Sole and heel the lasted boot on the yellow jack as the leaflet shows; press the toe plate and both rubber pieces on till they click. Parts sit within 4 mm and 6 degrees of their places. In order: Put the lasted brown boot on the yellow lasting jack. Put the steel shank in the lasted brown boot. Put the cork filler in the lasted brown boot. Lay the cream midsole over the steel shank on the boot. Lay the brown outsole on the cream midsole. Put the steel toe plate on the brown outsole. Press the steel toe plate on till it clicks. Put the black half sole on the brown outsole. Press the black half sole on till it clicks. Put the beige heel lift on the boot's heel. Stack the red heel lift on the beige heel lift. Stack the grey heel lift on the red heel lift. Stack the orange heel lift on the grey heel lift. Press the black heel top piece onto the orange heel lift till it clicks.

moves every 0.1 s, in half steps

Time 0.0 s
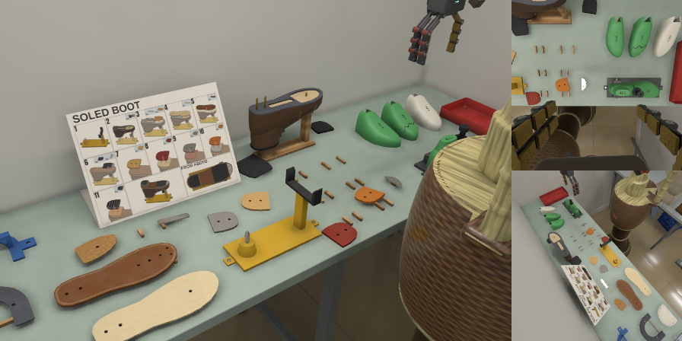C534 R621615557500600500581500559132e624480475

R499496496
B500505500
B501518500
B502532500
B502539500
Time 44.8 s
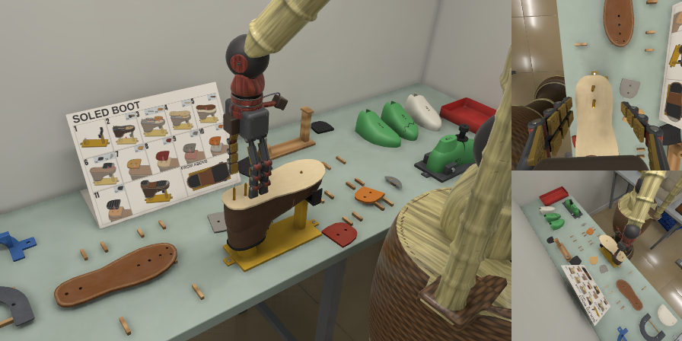C534 R496652467500600500445500583087e567510439

R384494457
R379504455500502500500
R381514454
R383528455
R387540458
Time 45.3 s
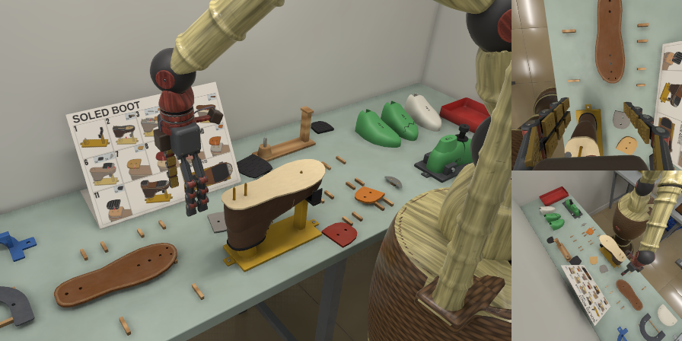C534 R463657455502600500446501584096e546520437

R391552459
R394560460500502504500
R394562460
R394562460
R396564461500502504500
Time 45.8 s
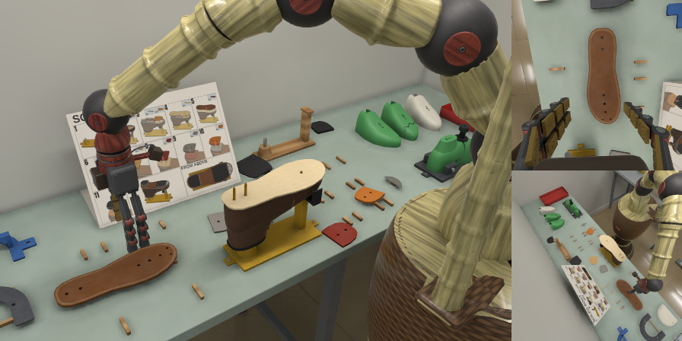C534 R434674445502600500446501584096e522542433

R401564464
R416560469
R433558475
R463554486
R487546494
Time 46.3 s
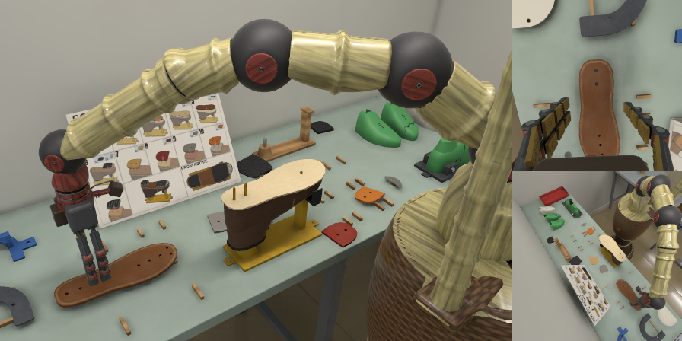C534 R416690438501600500447501585096e508567430

R500524500
R503506501
hold
hold
R502496499500500500500
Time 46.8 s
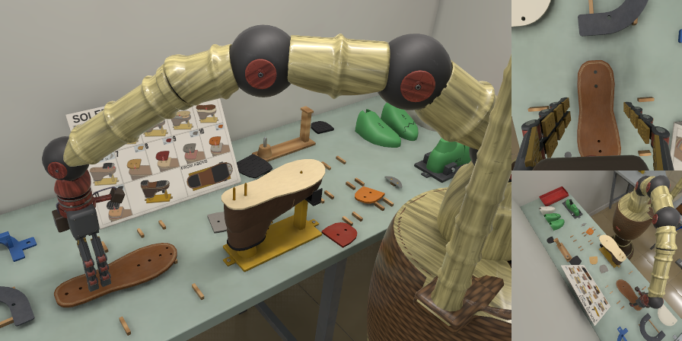C534 R416693439500600500447500585096e507569430

R502500499
R504518499
R504538499
R504544499
R502536499
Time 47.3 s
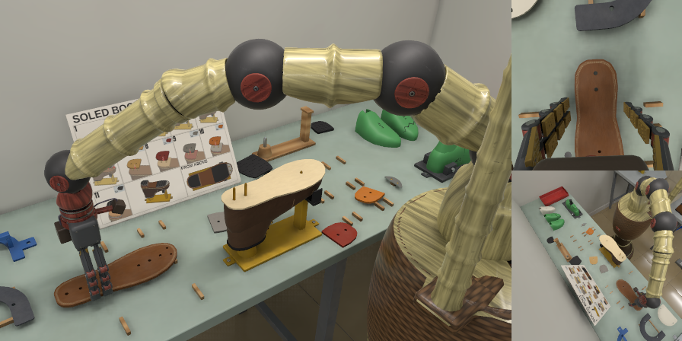C534 R416701438501600500447500585096e506575430

R504516499
hold
hold
R504496500500500500471
hold
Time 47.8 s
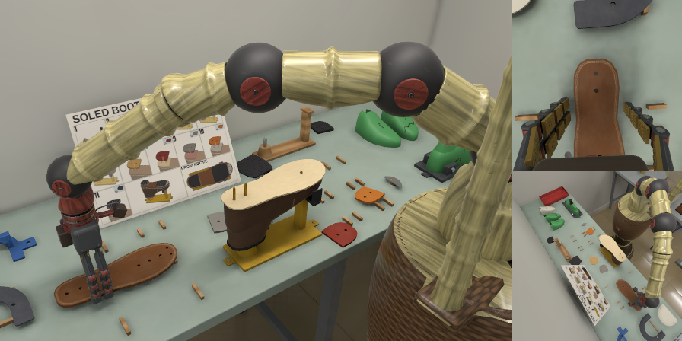C534 R416702438500600500447500585096e505576430

hold
hold
hold
hold
hold
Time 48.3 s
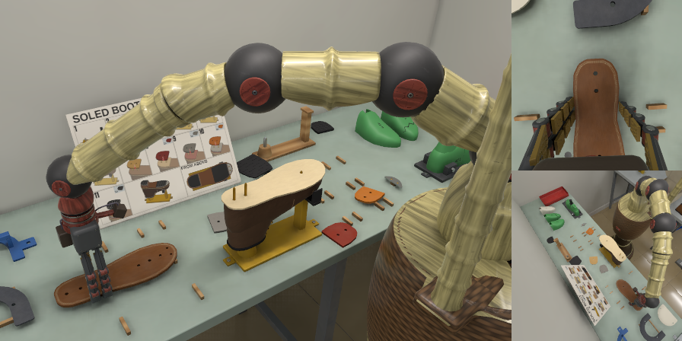C534 R416703438500600500447500585078e505576430

hold
hold
hold
hold
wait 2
R502496499500500500492
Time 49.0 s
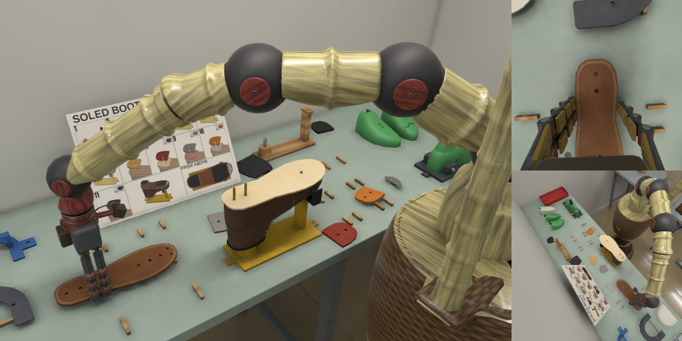C534 R416702438500600500447500585073e505576430

hold
hold
hold
hold
hold
R504476499500500500504
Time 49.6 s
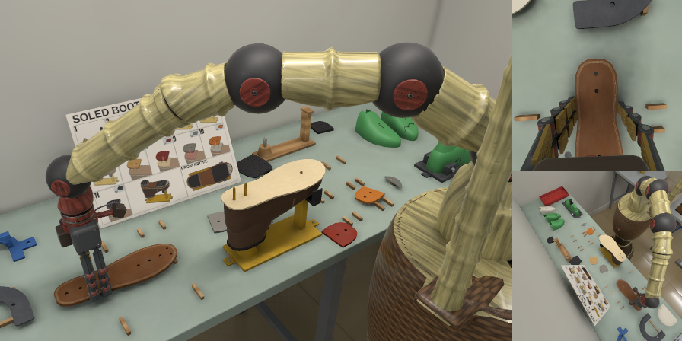C534 R416702438500600500447500585072e505576430

R506452500
R510424503
R522410507500500500500
R536396512
R549386516
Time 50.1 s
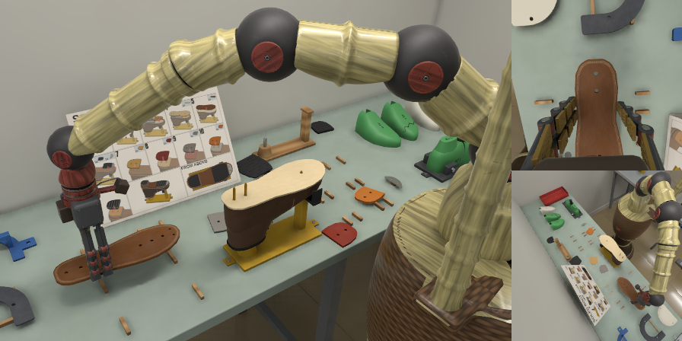C534 R419685440499600500447500585073e511560431

R556380520
R561382522
R564384523501498497500
R566384523
R575392526
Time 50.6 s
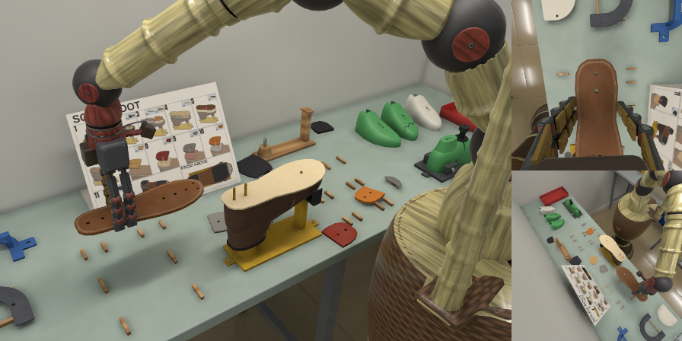C534 R435655445498600500446499584073e528533432

R588406532
R604430539500498496500
R616454543
R623478544
R625490546
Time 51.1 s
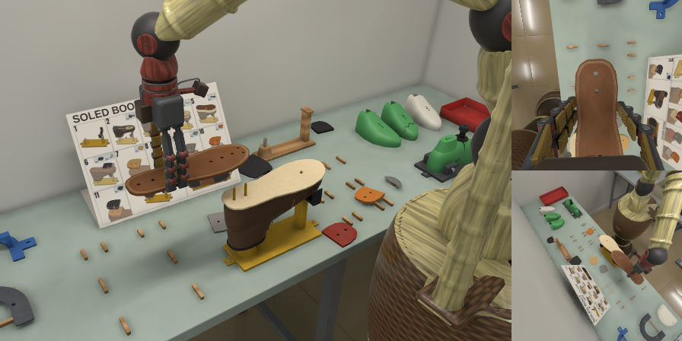C534 R462639455499600500445499584073e551515434

R625496546
R625496546
R625498544500498496500
R620500543
R606510538
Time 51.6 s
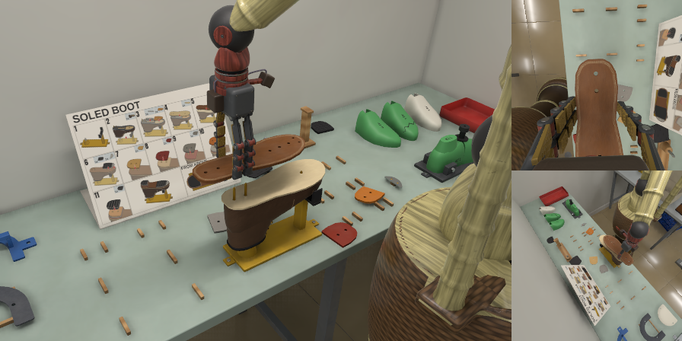C534 R494639467499600500445500583073e572506436

R586522530501500497500
R551536517
R520540508
R504528500
hold
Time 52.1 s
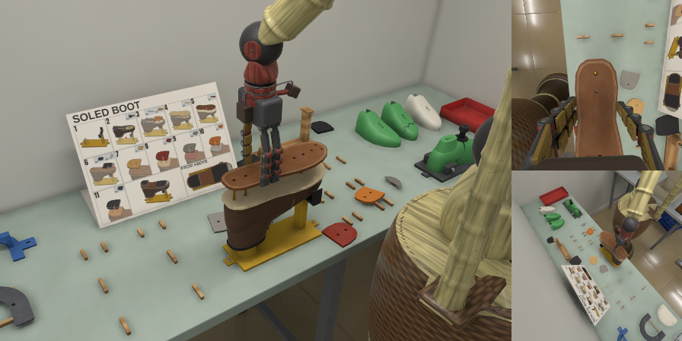C534 R505648471501600500445500583073e574506438

hold
hold
hold
hold
hold
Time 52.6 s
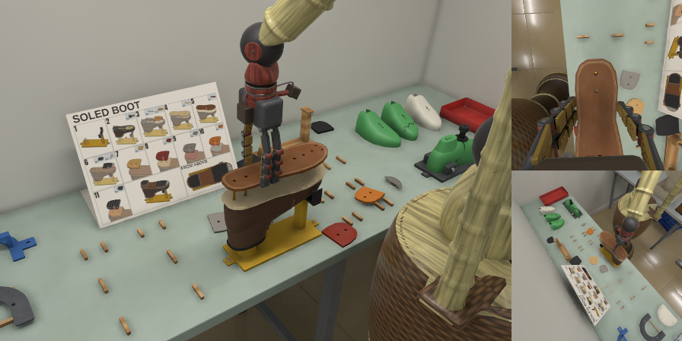C534 R505648471500600500445500583073e574506438

hold
R504496500
hold
hold
R504498499
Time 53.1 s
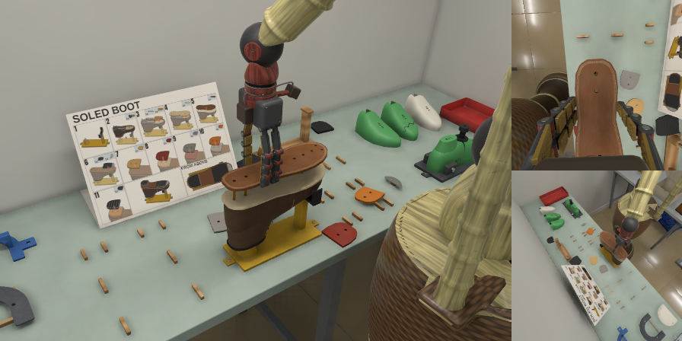C534 R505648471500600500445500583073e574506438

R503502497
R503510497
R504516499
R502520499
R503520501
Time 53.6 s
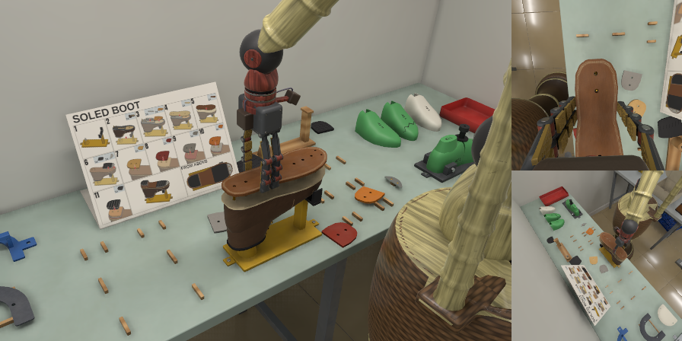C534 R505652470501600500445500583073e572508439

R504520499
R504520499
R504518499
R503516501
R503510501
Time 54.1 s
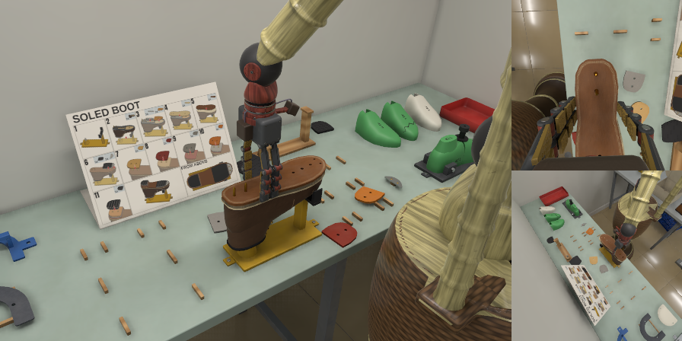C534 R505658470501600500445500583073e569510440

hold
R504496499
hold
hold
hold
R504498499500500500515
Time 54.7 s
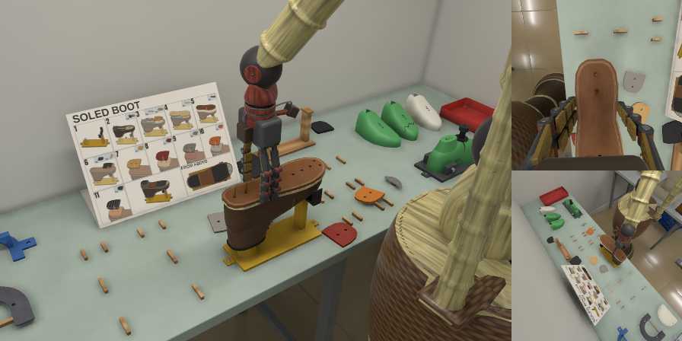C534 R505659470500600500444500583073e568510440

hold
hold
hold
hold
hold
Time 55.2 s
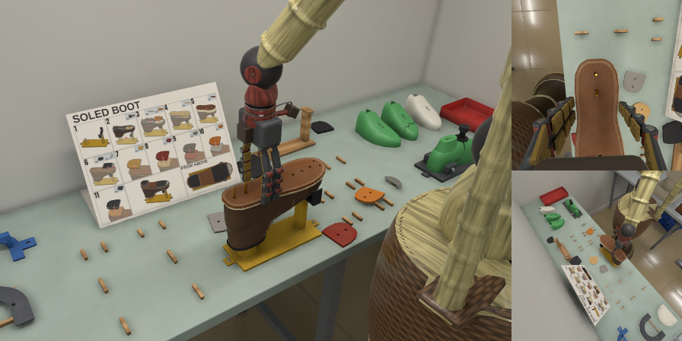C534 R505659470500600500444500583084e568511440

hold
hold
R503484501
R505460502
R524450514500504500500
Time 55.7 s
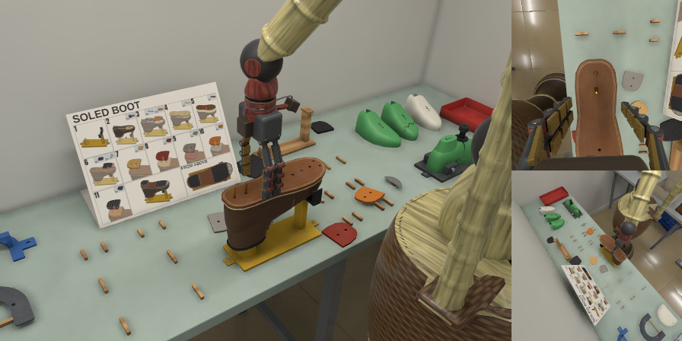C534 R506654471500600500445500583088e570509440

R555460535500510500500
R583476557500520500460
R603488573500528500460
R613496580500536500460
R615498581500542500500
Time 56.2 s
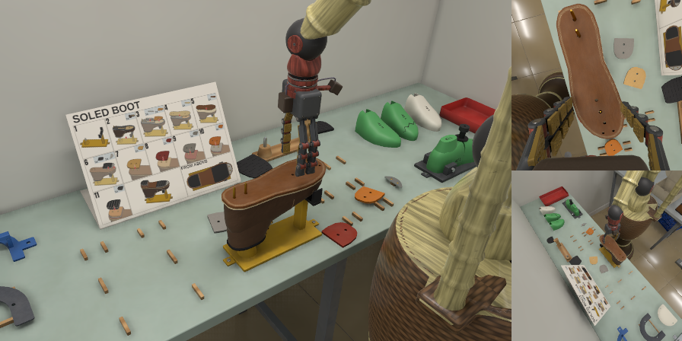C534 R530650488499600499466500594085e584504441

R617498581501546497500
R617498581502550495461
R617496581503554497500
R617496581503556497500
R617502581501556497500
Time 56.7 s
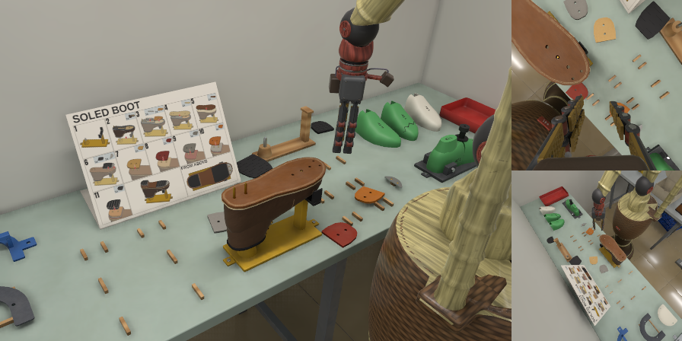C534 R560650509499600499512501599043e595503446

R617510581501556497500
R615524581501556497500
R609542577502554495500
R601562572502552495500
R594578565503550497500
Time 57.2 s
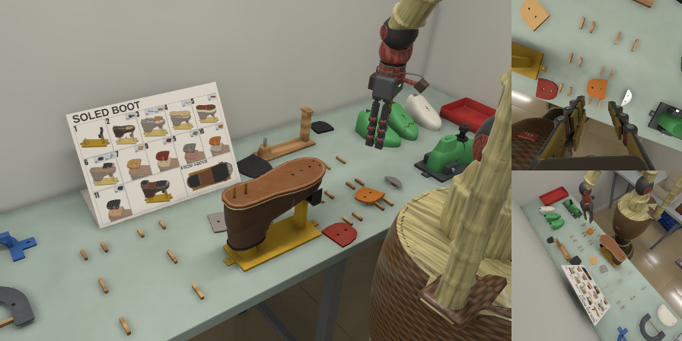C534 R588661529499600499557502582042e601509462

R590588561503548497500
R587592557501544497500
R577588553501536497500
R565582544503528497500
R545572530504520499500
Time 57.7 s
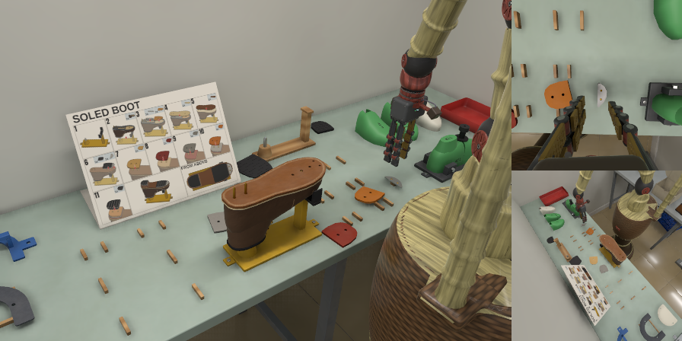C534 R608684543499600498581501559042e609525485

R524562513504512499500
R508544504504506499500
hold
R499502498
hold
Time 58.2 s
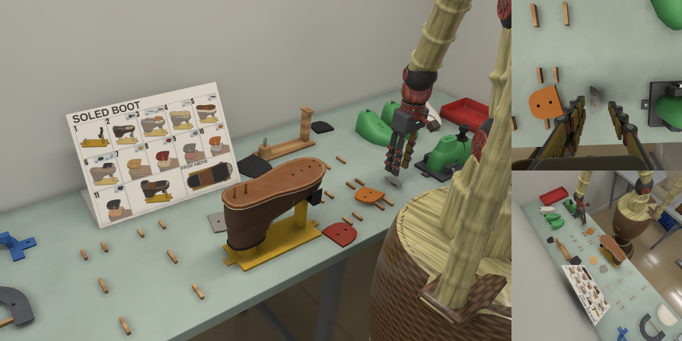C534 R610692544500600500583501555042e611531491

R499498498
hold
hold
R497498497
R495496498
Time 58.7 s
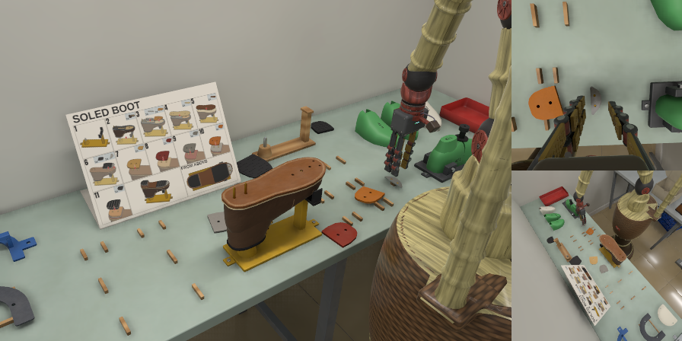C534 R609692544500600500583500555042e610532492

R497496497
hold
hold
R499520498
R499542498
R499550498
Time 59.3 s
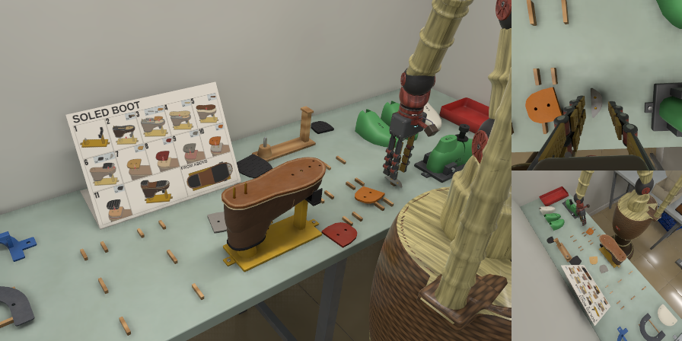C534 R609696544500600500583500555042e610535494

R499538498
R501518497
hold
hold
R499496496499500498477
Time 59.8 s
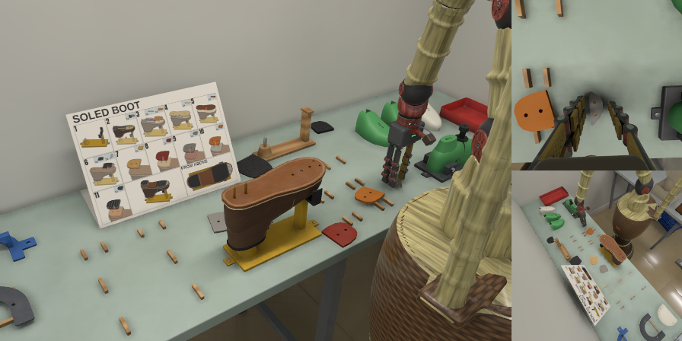C534 R609702544500600500583500555042e610539497

hold
hold
hold
hold
hold
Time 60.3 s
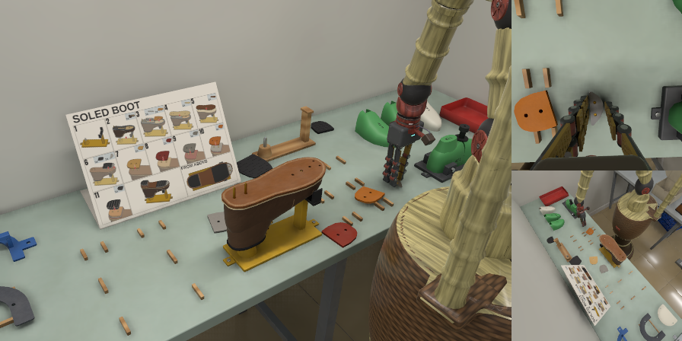C534 R609702544500600499583500555026e610539497

hold
hold
hold
R499496498503500501495
hold
R501496497500500500500
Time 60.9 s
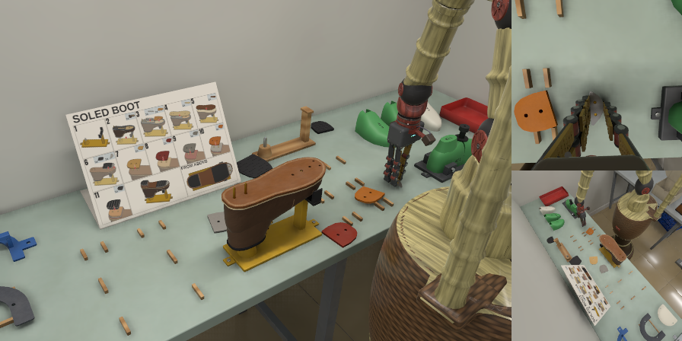C534 R609702544500600500583500555023e610539497

hold
R499496498
hold
hold
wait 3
R500496496
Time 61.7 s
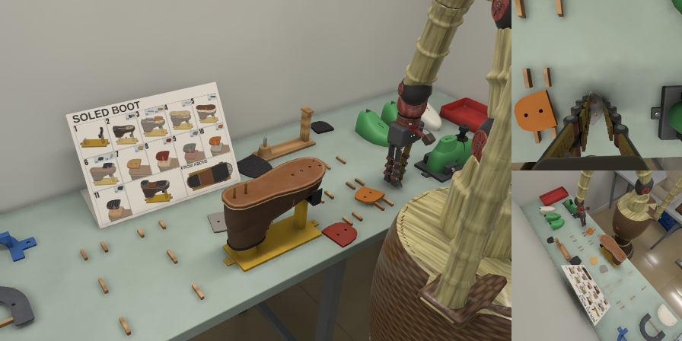C534 R609702544500600500583500555023e610539497

hold
hold
hold
R499474498
R497450497
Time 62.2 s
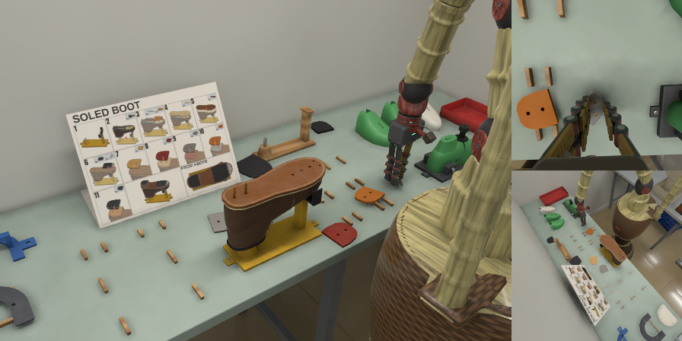C534 R609699544500600500583500555023e610538496

R484426487
R469418473
R447412460
R426410448
R414410440
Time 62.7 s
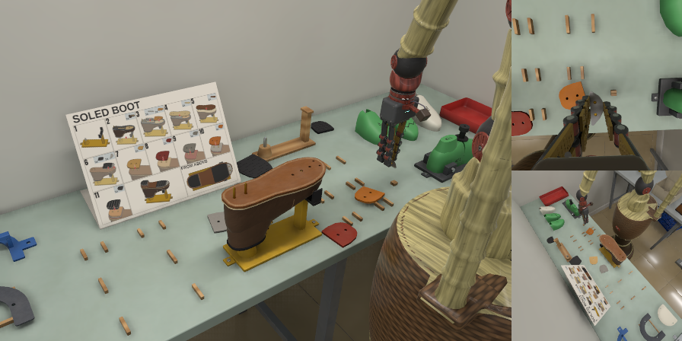C534 R596677535501600501583499555023e604521480

R411412437
R410416435
R408418436
R404424435
R400436430
